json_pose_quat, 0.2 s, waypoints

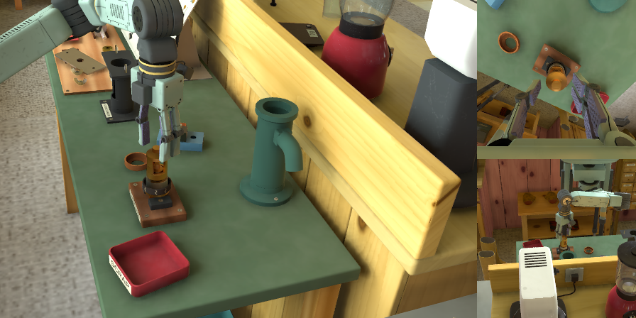R 638 -180 150, 0 0 -100, 57 -82 0, 56. Camera 495 -1085 718, 27 79 -54, 96 -27 8
{"arm": {"position": [0.638, -0.180, 0.150], "rotation": [0.001, 0.955, 0.298, -0.002], "gripper": 0.056}}

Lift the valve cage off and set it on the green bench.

{"arm": {"position": [0.639, -0.179, 0.145], "rotation": [0.001, 0.954, 0.299, -0.002]}}
